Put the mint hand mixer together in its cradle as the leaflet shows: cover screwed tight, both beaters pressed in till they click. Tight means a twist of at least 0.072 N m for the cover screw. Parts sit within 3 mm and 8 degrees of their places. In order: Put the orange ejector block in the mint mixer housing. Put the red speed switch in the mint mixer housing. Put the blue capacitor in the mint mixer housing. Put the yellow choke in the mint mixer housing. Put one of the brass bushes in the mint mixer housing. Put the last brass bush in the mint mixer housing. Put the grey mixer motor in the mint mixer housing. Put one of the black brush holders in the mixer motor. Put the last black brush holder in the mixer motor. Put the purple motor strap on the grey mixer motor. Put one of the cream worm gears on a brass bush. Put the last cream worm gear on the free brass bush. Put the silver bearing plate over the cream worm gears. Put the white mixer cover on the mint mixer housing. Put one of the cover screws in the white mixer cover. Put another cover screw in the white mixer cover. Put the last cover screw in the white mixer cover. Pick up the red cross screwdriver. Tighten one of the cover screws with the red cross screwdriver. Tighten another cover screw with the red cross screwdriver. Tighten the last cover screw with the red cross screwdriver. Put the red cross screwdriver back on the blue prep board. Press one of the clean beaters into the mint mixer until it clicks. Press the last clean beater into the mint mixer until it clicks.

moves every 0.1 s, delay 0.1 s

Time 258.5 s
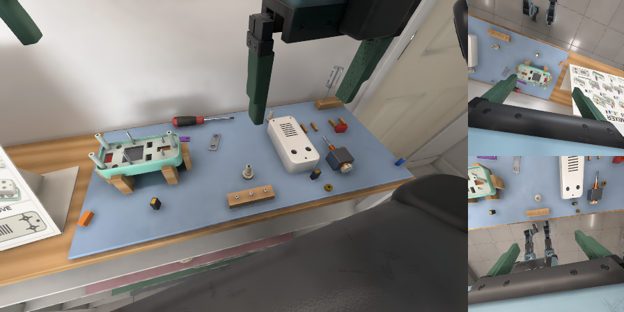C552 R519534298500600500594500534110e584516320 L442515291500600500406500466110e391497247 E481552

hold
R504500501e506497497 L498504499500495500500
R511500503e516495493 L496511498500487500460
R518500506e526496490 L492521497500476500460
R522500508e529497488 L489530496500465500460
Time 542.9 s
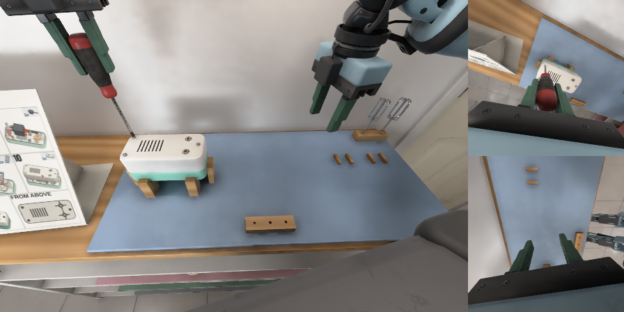C548 R545558330500600500527500404052e614521301 L441533332502600501599498510030e408495264 E485548

L500504500500535500500
L499504500500535500500
L499504500499534500500
L499504500499534500500e500502501
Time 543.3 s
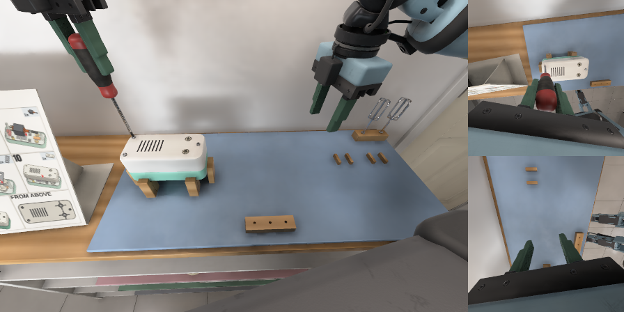C548 R545558330500600500527500404052e614521301 L441533332502600500592498460030e406498265 E485548

L500502499499535500500e501500500
L500501499499535500500
L500501499499534500500
L500501499499532500500
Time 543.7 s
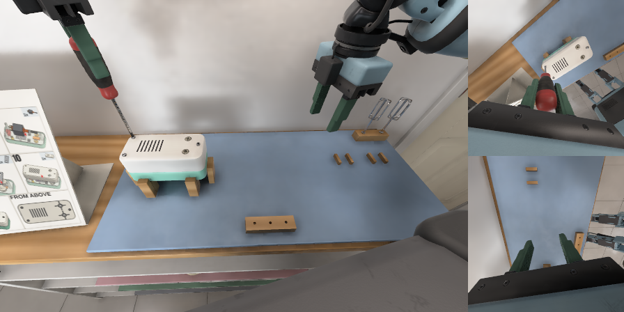C548 R545558330500600500527500404052e614521300 L441533332502600500560499420030e406499266 E485548

L500500500500497500500
hold
hold
hold
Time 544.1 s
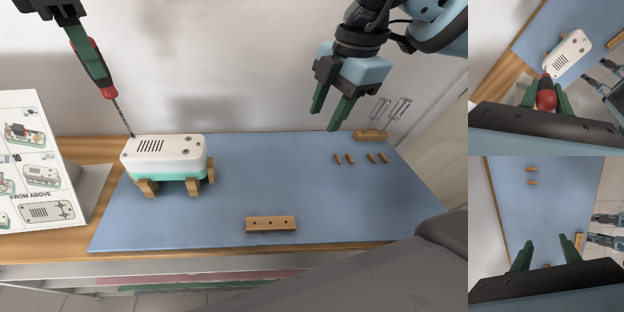C548 R545558330500600500527500404052e614521301 L441533332502600500557499418030e406499266 E485548

hold
L500501500500505500500
L500501500500510500500
L500501500500511500500
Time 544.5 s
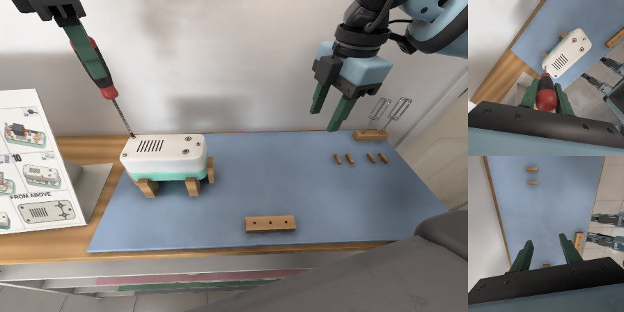C548 R545558330500600500527500404052e614521301 L441533332502600500551499414030e406500266 E485548

L500501500500510500500
L500501500500507500500
hold
hold
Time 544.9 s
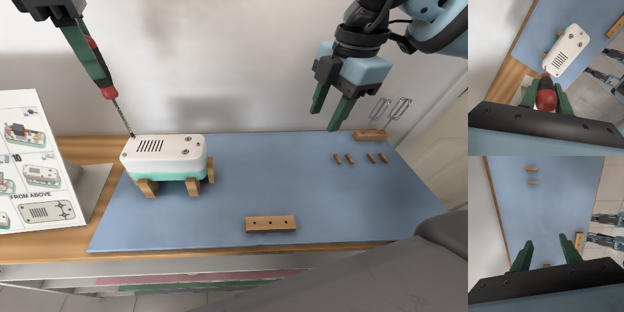C548 R545558330500600500527500404052e614521300 L441533332502600499543499410030e406500266 E485548

L499496500500498500500
L500491500500497500500
L500486500500498500500
L502486499500498500500
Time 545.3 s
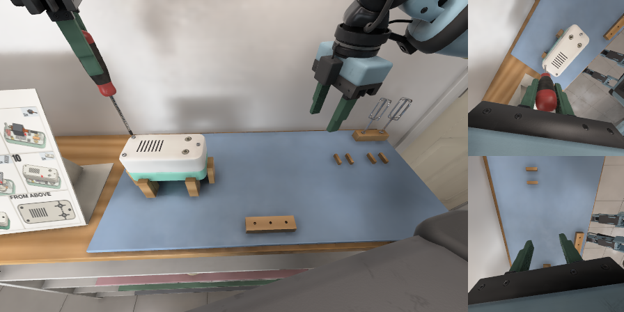C548 R545558330500600500527500404052e615521300 L441530332502600499545499411030e407499266 E485548

L508485497501493497500
L516485495501486493500
L527491490501478487500e492493490
R498499499500500501500 L536499486501470483500
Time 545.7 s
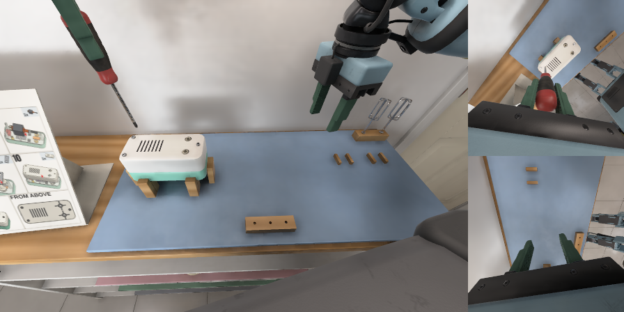C548 R545558330500600500527500404052e614521300 L448525329512599502562494421030e407496264 E485548

R490497497499500505500 L543506483498464479500
R479494494497500510500 L547512481495461475500
R463489490495500517500 L549519480491461473500
R449485487494500523500 L549524480488463473500e477508487
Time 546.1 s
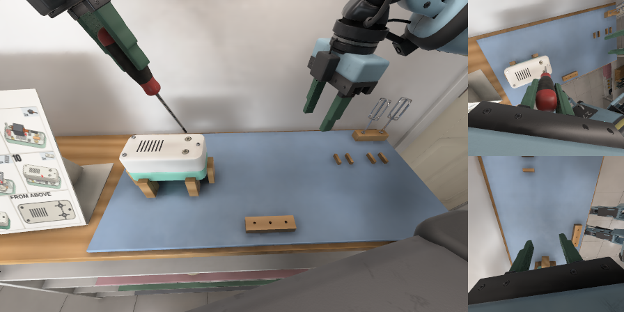C548 R536555327485599496527500404052e613521302 L468530322541590511587464466030e397498258 E485548

R441482484493500527500 L545529481487467474500e482508490
R438479483492500529500e493506507 L540531483486471476500e485510494
R444480485493500527500e493507507 L529531487488479481500e489511499
R453484487494500523500e494508507 L519529491492487487500e493510501
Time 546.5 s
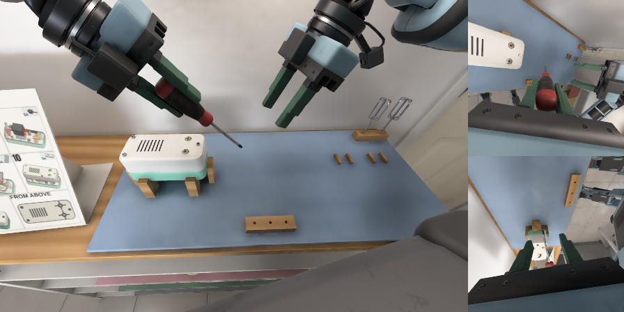C548 R511547320448584486527500404052e610523305 L485543315564575518575434511030e391502256 E485548

R462495490495500517500e493509507 L511524495496493493500
R470504492497500511500 L505517498498497497500
R479509494 L501508499
R487509496500500502500
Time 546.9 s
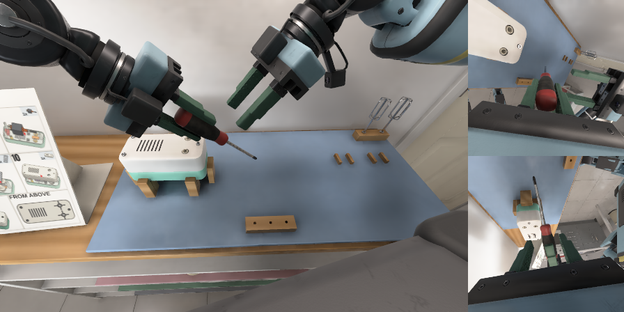C548 R497546316435574482527500404052e606526308 L488550314567571519569430519030e390504256 E485548

R494506498
hold
R500501500
hold
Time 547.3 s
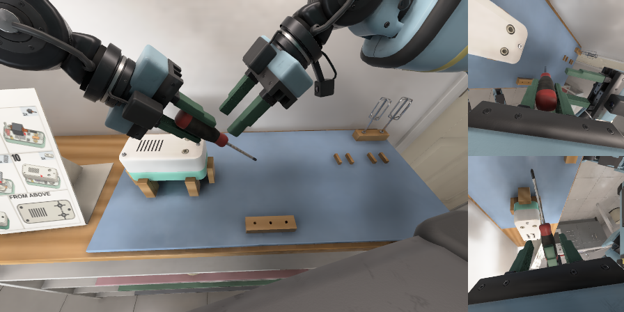C548 R496548316434573482527500404052e605526308 L488550314567572519569430519030e390504256 E485548

hold
hold
R495505498
R490510496500501500500
R487514496
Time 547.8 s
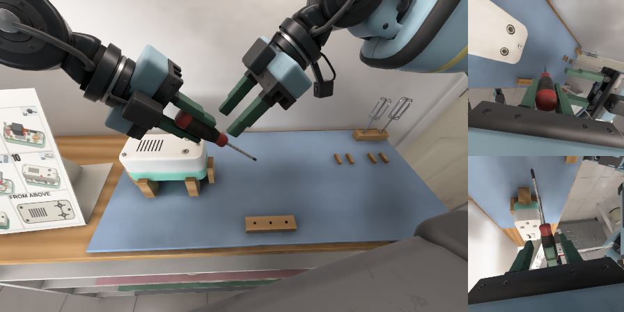C548 R494550315434573482527500404052e604527309 L488550314567572519569430519030e390504256 E485548

R487515497
R489513497
R491510497
R494506498
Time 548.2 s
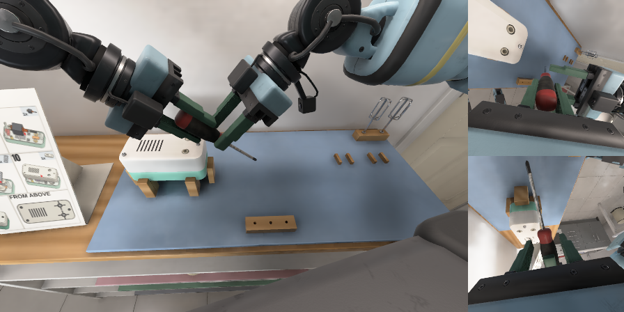C548 R489555314434573482526500403052e601528311 L488550314567572519569430519030e390504256 E485548

hold
hold
R501500500500500500468
hold
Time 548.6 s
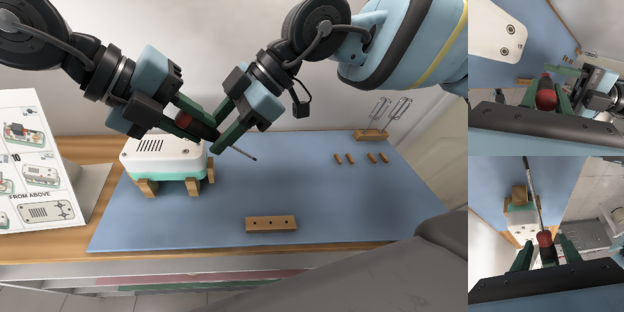C548 R488556314434573482526500403052e600529312 L488550314567572519569430519030e390504256 E485548

hold
hold
hold
hold
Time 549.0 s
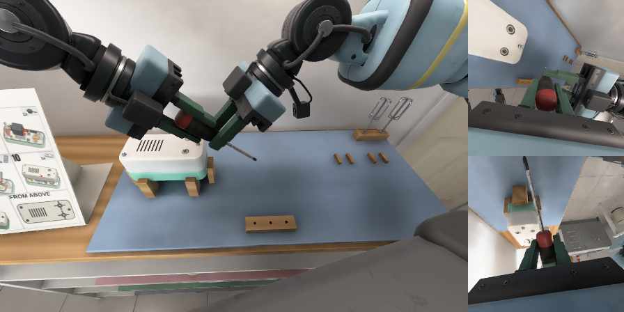C548 R488556314434573482526500403029e600529312 L488550314567572519569430519030e390504256 E485548

hold
hold
L500500500500500500520
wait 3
L496496499
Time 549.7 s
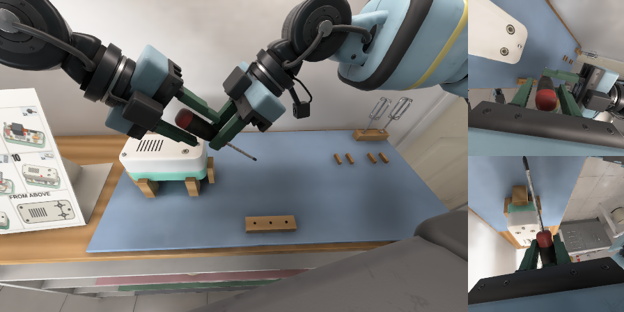C548 R488556314434573482526500403029e600529312 L488550314567572519569430519050e390504256 E485548

L489489497
L482480495
L477474493
L473474493500500501500
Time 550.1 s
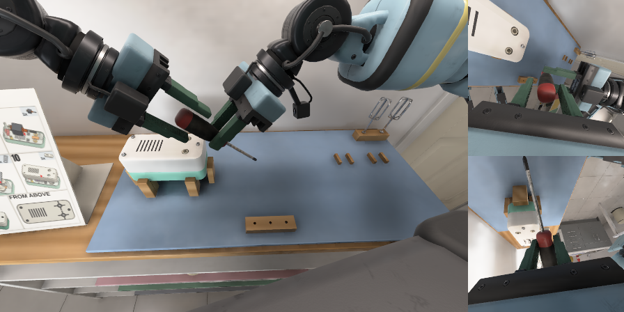C548 R488556314434573482526500403029e600529311 L482544312567571519569430519050e385503251 E485548

L470479492499500502500
R500501505500501498500 L464489491497500507500e486503484
R500503515500502493500 L455503489496500514500e487507488
R501507529500503487500 L445515486494500520500e488508488
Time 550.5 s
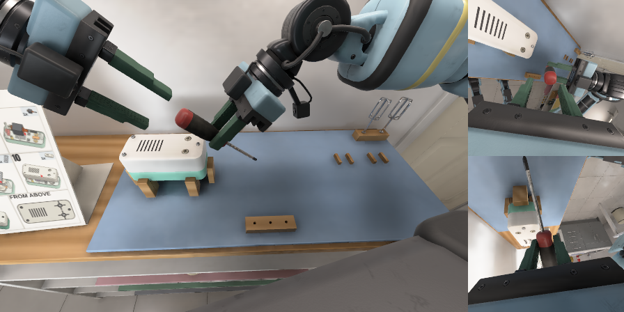C548 R488557315436575483525500403029e598528312 L467537308562577518574436520050e379505243 E485548

R501513544501506480500 L436521484493501524500e488510488
R502518554502508476500 L431521483492501526500e489507487
R502523559503509473500 L430520482492500527500e490509489
R503530559504509474500 L437518483493500525500e491509490
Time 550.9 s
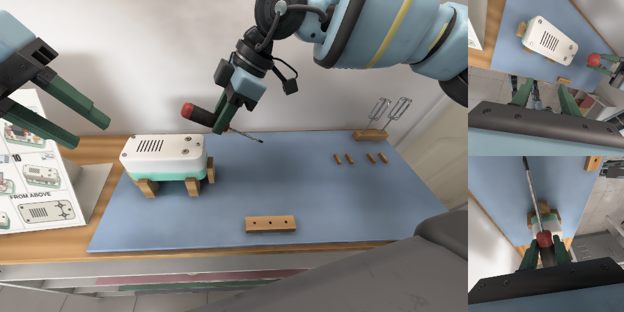C548 R489564335460591489515494401029e581522317 L440545301531595509591467525050e373510237 E485548

R503538556505509475500 L446515486494500521500e493505490
R503544548505508479500 L459510490496500517500
R503550537504506483500 L472508493497500512500
R502549526504504489500 L484505496498500507500
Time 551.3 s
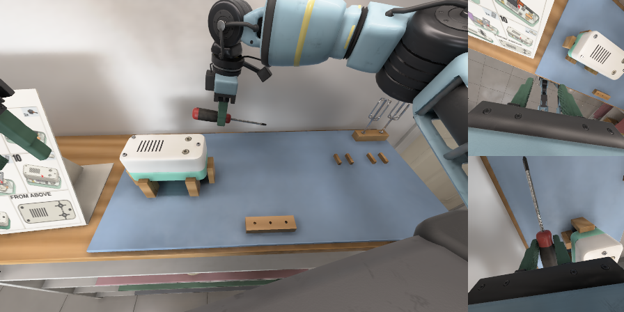C548 R490581357492600497501497400029e559526319 L419551295504600502596496527050e371511234 E485548

R501545515503502494500
R501535506
R500525502501500499500
R500514501
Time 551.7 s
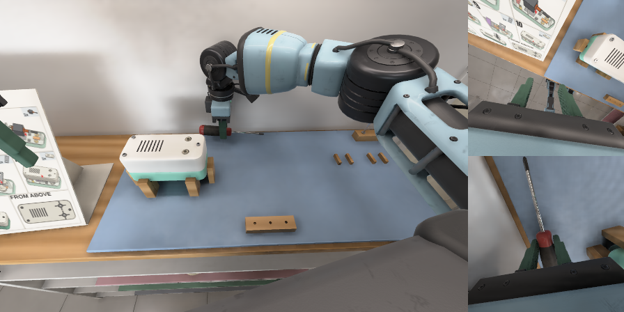C548 R490598363500600500499500400029e554534320 L416552295500600500596500527050e371511233 E485548

R500506499
hold
hold
hold
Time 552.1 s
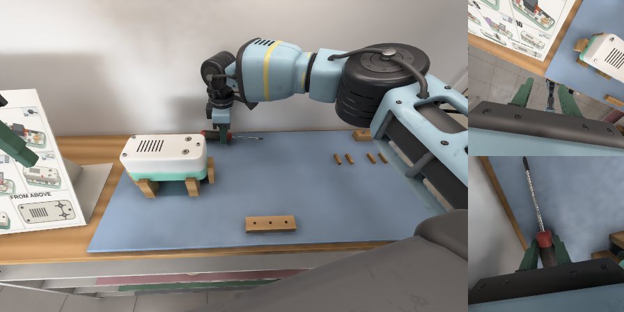C548 R490601363500600500499500400029e554535320 L416552295500600500596500527050e371511234 E485548

R500501500
R500503500
R500504500
R500505500
R500505500
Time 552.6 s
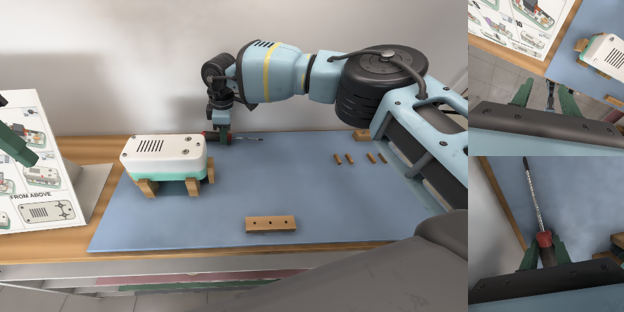C548 R490602363500600500499500400029e554536320 L416552295500600500596500527050e371511234 E485548

R500505500
R500504500
R500500500
hold
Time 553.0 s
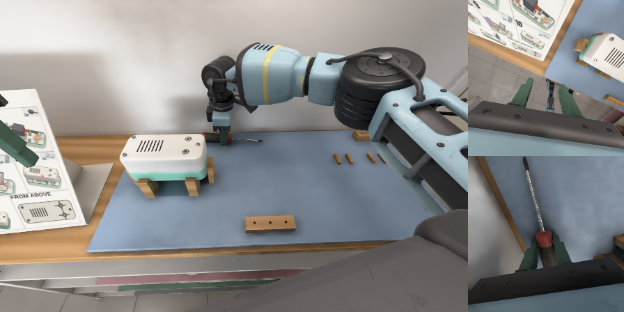C548 R490603363500600501499501400029e554536321 L416552295500600500596500527050e371511234 E485548

hold
hold
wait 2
R500500500500500500519
hold
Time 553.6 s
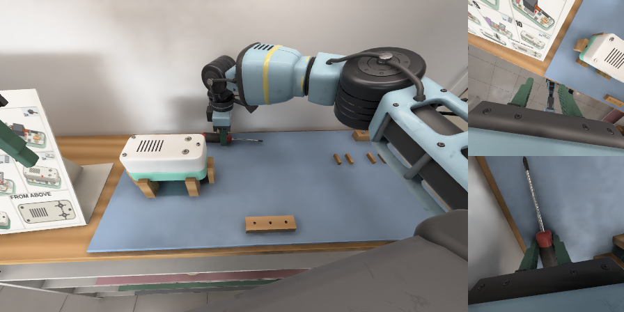C548 R490603363500600500499500400029e554536320 L416552295500600500596500527050e371511234 E485548

hold
hold
R500499501
R500493501
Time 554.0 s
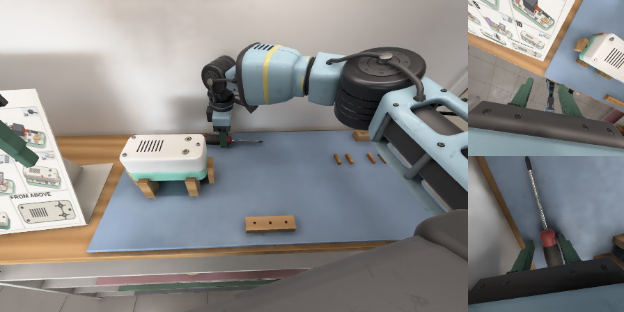C548 R490603363500600500499500400048e554536320 L416552295500600500596500527050e371511234 E485548

R500487499
R500481496
R503478492
R511475485
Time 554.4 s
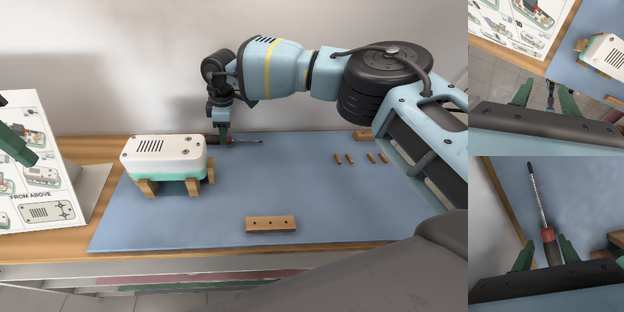C548 R490597362500600501499501400048e556532320 L416552295500600500596500527050e371511234 E485548

R520474480499500500504
R534471482
R546469486500499500500
R555469492
